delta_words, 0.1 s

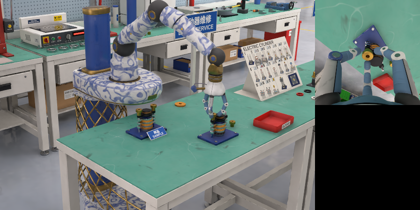R 247 721 1828, 0 100 0, 40 0 92, 36, tips 0 -26 146, 23 13 146, -23 13 147. Base. Camera 848, 0 35 94, 100 -1 0

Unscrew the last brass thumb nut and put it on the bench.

R up 1 cw 27 tipleft 1 open 1t500499500i500499501m499500500 B500500500
